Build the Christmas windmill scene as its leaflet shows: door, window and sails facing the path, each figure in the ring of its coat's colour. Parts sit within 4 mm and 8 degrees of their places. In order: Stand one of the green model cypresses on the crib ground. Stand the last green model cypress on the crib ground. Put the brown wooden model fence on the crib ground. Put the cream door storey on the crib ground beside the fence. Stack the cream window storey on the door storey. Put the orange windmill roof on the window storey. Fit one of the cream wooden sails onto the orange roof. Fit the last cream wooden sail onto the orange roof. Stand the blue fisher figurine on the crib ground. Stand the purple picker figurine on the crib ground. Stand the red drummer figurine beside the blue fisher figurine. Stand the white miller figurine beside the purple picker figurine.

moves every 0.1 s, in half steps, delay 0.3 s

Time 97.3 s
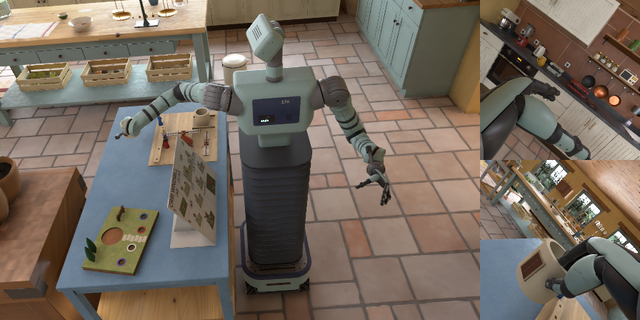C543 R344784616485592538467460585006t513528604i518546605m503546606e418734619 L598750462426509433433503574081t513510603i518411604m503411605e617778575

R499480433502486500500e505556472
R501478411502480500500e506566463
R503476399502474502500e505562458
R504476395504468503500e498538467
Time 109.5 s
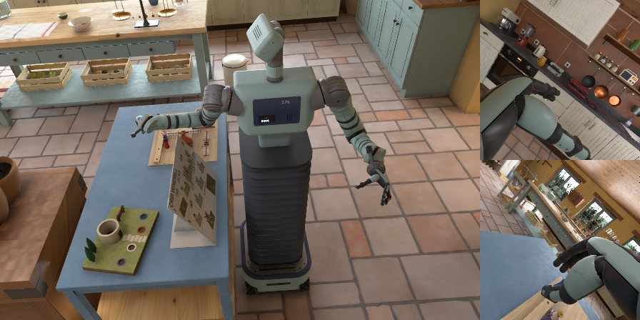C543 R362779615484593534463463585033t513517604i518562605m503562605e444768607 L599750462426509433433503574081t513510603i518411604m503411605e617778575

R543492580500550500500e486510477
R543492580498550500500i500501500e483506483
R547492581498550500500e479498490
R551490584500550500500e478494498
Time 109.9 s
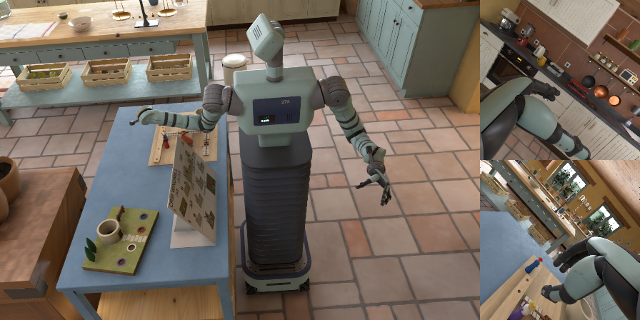C543 R370778631496593536493464593033t513517604i518562605m503562605e443771603 L599750462426509433433503574081t513510603i518411604m503411605e617778575

R552490584500550500500e477488506
R554490584498548500500
R556490585498546500500
R559490583500544500500
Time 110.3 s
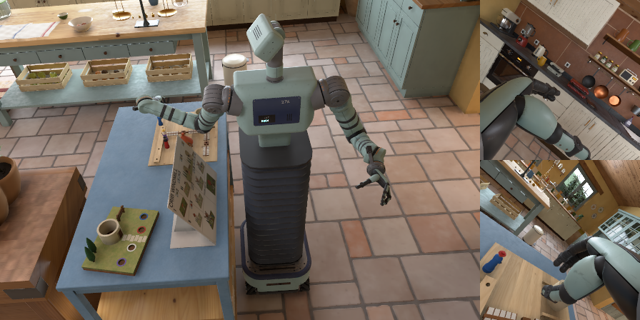C543 R383777653511594532533466588033t513517604i518563605m503562605e438770602 L599750462426509433433502574081t513510603i518411604m503411605e617778575

R561490582500540500500
R561490580500538500500
R560490575500534500500
R557492567500528500500
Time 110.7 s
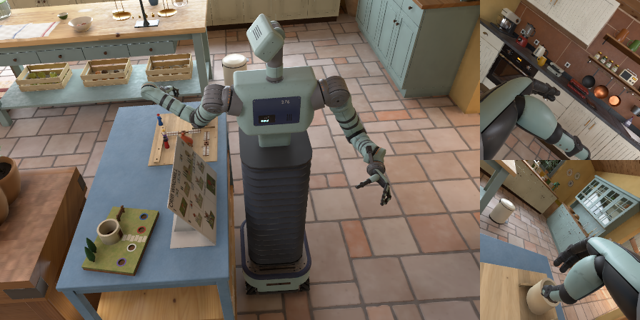C543 R397775672521595525561468572033t513517604i518563605m503562605e435764608 L599750462426509433433503574081t513510603i518411604m503411605e617778575

R542494548500522502500
R527494529500516500500
R514494513
hold
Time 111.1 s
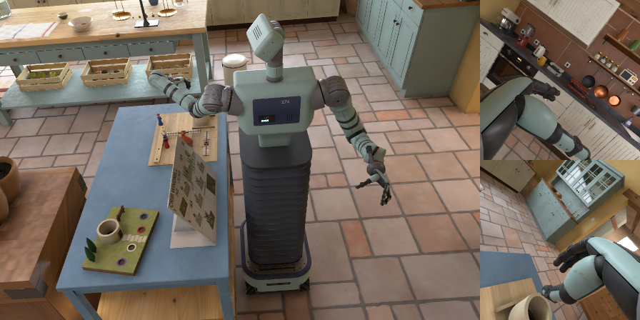C543 R408774686525595519575468558033t513517604i518563605m503562605e434758615 L599750462426509433433503574081t513510603i518411604m503411605e617778575

hold
R500498498
B499500499
B493502493
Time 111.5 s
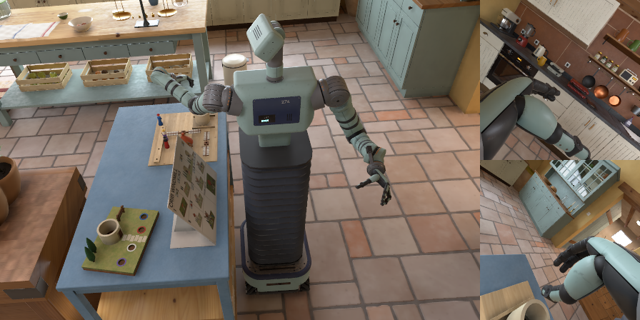C543 R411774689526595518578468554033t513517604i518563605m503562605e434754617 L599750462426509433433502574081t513510603i518411604m503411605e617778575

B482507480
R503500505500500502500 B470513466
B460517455
B452520446
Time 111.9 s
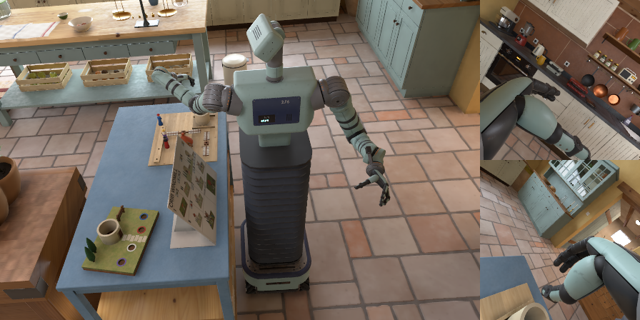C543 R415773695527595518579467552033t513517604i518563605m503562605e437754624 L596750462425510435435502576081t513510603i518411604m503411605e618778576

B448523440
B446524439
B447523440
B452521445
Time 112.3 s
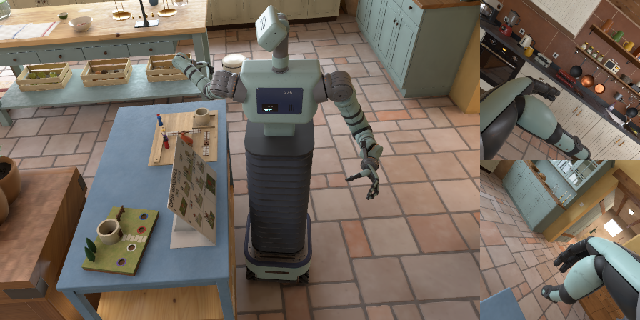C543 R447774733529595513587469539033t513517604i518563605m503562605e456754657 L588750474415509448448503585081t513510603i518411604m503411605e628778581

B459518454
B469513465
B481508478
B491502490
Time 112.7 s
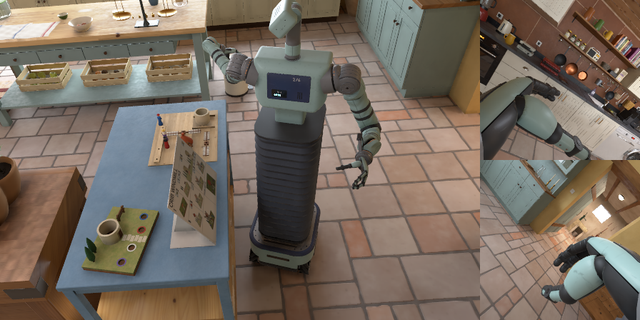C543 R482774762530595508592469525033t513517604i518563605m503562605e476755682 L582750485408509462462503592081t513510603i518411604m503411605e635778583

B493495489
B487487476
B478480461
B470474448
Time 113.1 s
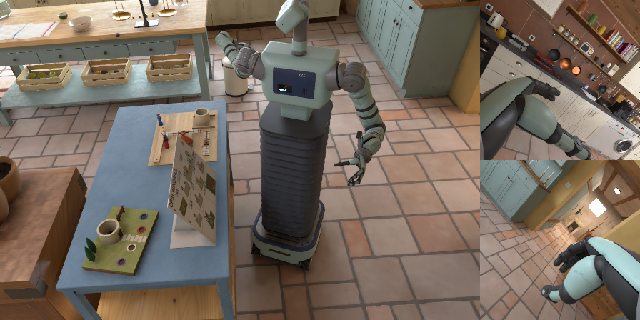C543 R497773771530595507593469519033t513517604i518563605m503562605e488755695 L580750488406509467468502595081t513510603i518411604m503411605e640778584

B465469439
B462467435
B461468435
B464470439
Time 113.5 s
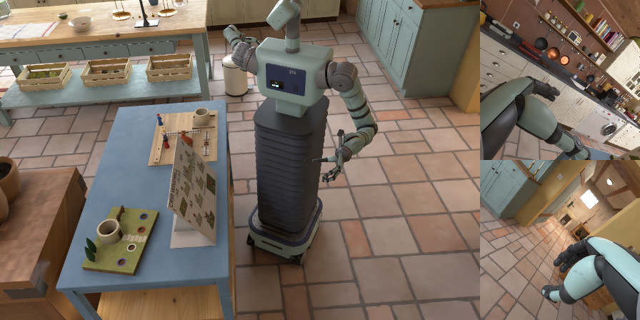C543 R516774795531595502595469504033t513517604i518563605m503562605e497754722 L553750502402509483483502599081t513510603i518411604m503411605e629778588

B470474448
B477480460
B486487474
hold
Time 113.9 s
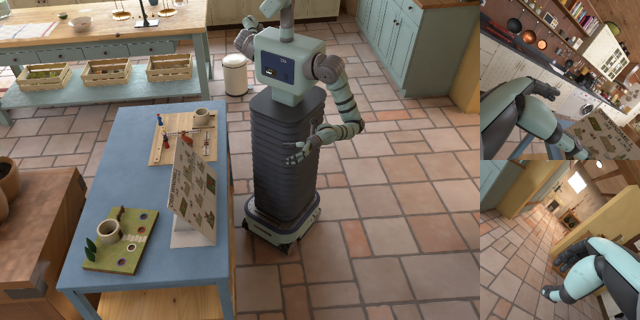C543 R544774819531595496594469487033t513517604i518563605m503562605e512755749 L526749524400509501502503600081t513510603i518411604m503411605e617778593

hold
hold
hold
R501500504
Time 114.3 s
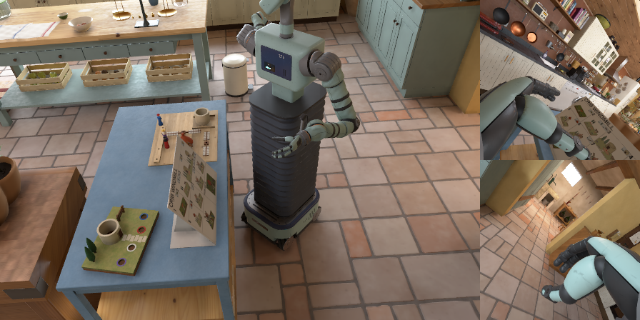C543 R552774823531595494593469482033t513517604i518563605m503562605e517755755 L520750529401509506506503600081t513510603i518411604m503411605e613778594

hold
hold
hold
hold
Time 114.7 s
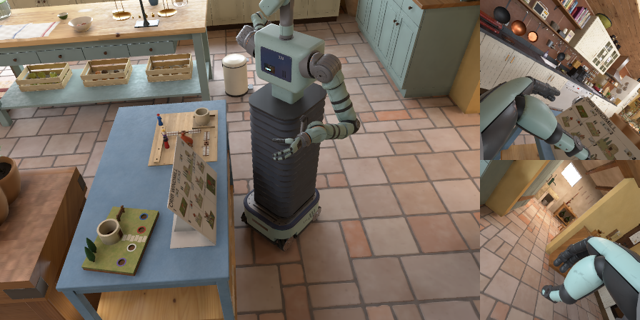C543 R552774822531595494593469482033t513517604i518563605m503562605e517754755 L520750529401509506506503600081t513510603i518411604m503411605e614778595

hold
R499496498
R487500507497492502500
R461504518490476510500
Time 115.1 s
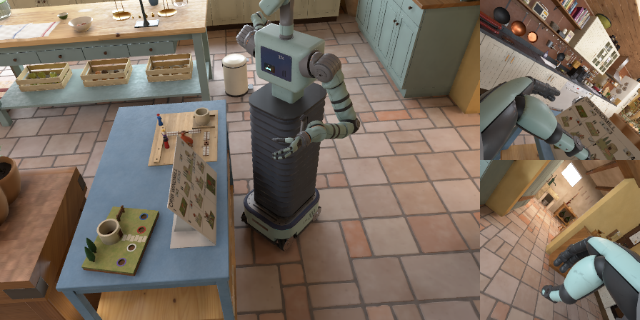C543 R552774822531595495593469482033t513517604i518563605m503562605e516755755 L520750529401509506506502600081t513510603i518411604m503411605e614778595

R424510531479454518500
R384516537468430523500e487494507
R349522533457408526500e489494508
R319528520447390526500e483492510
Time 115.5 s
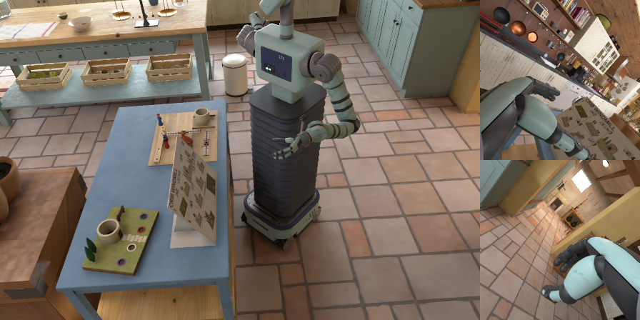C543 R546775825527596493596473497033t513517604i518563605m503562605e516754756 L520750529401509506506503600081t513510603i518411604m503411605e614778595

R301534499442376522500e477494509
R296538470438364520500e479494508
R302542441437360516500e480494507
R321544417439364512500e479494505
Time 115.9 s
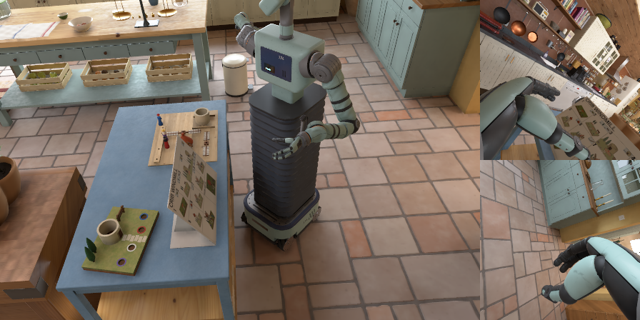C543 R504782831524593472563507577033t513517604i518563605m503562605e510753758 L520750529401509506506503600081t513510603i518411604m503411605e614778595

R350542402444372511500e484494505
R382538398451388511500e488496504
R416532408460410509500e490498503
R444524427469434508500e491498501
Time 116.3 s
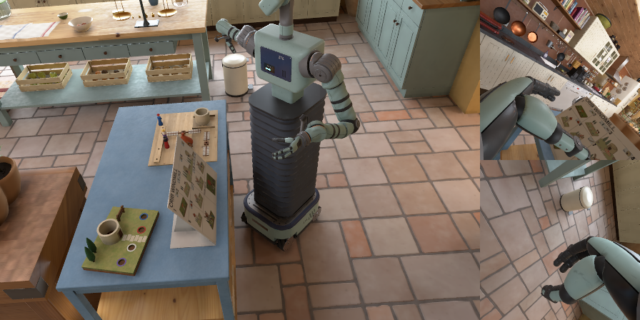C543 R466792815551581471468549581033t513517604i518563605m503562605e505751760 L520750529401509506506503600081t513510603i518411604m503411605e614778595

R468512452479458505500e494498502
R485504476490482503500e498498501
hold
hold
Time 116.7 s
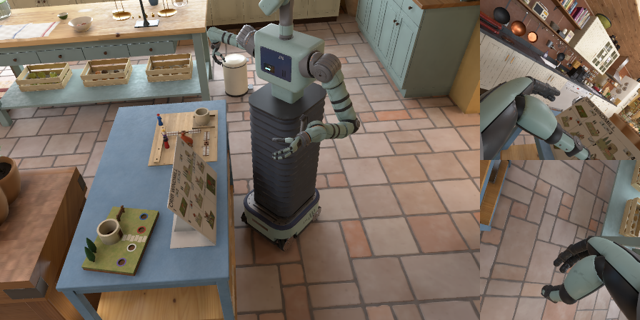C543 R452798799561578482433562540033t513517604i518563605m503562605e503751760 L520750529401509506506503600081t513510603i518411604m503411605e614778595

hold
hold
hold
R499496496
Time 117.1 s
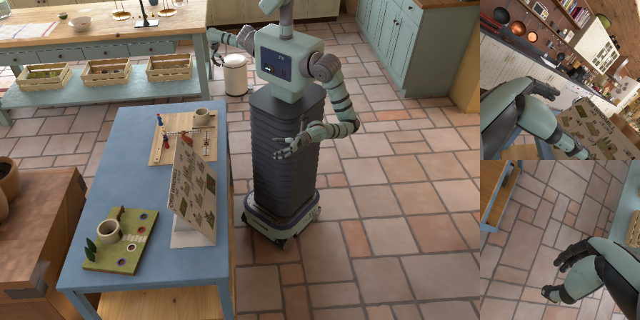C543 R452798799560578482432562538033t513517604i518563605m503562605e503751760 L520750529401509506506503600081t513510603i518411604m503411605e614778595

hold
R498498497
hold
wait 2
R495498489498494501500
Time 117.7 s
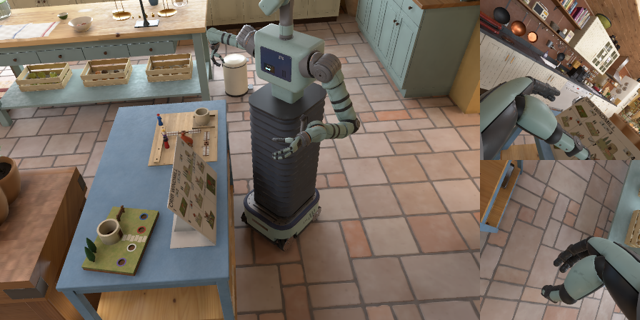C543 R452798798560578482432562538033t513517604i518563605m503562605e503751760 L520750529401509506506503600081t513510603i518411604m503411605e614778595

R474506464489476505500
R444516420477448512500e483512493
R418522369464418519500e473516490
R405522322453394527500e462522485
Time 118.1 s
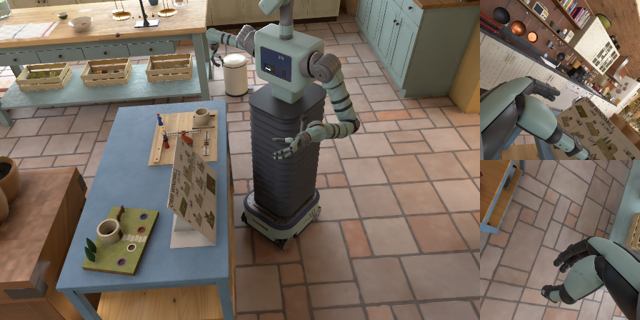C543 R450799797560578483429562534033t513517604i518563605m503562605e503751760 L520750529401509506506503600081t513510603i518411604m503411605e614778595

R409514282444378536500e456526480
R426500255436370544500e452526475
R454482246429372552500e451524474
R483466255426382554500e454522474
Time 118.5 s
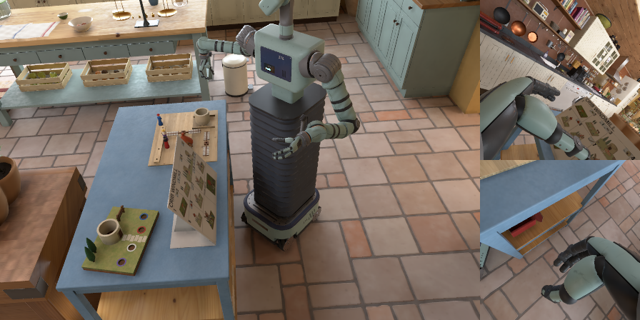C543 R432804765553585499421548462033t513517604i518563605m503562605e497755758 L520750529401509506506503600081t513510603i518411604m503411605e614778595

R511454284426400548500e458520473
R525450326435420540500e466516477
R528456376448444530500e474512482
R523470426466468517500e487508489
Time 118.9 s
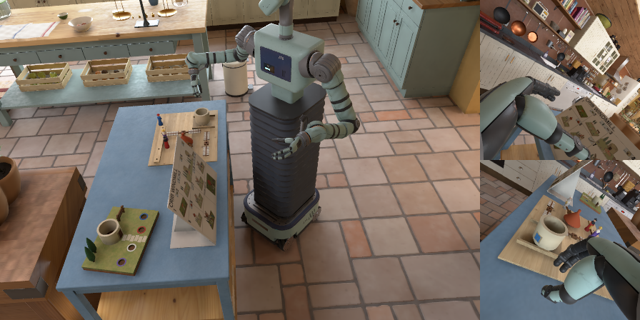C543 R422801711520597487485490402033t513517604i518563605m503562605e486760752 L520750529401510506506502600081t513510603i518411604m503411605e614778595

R509484469483486507500
hold
R502496499
hold
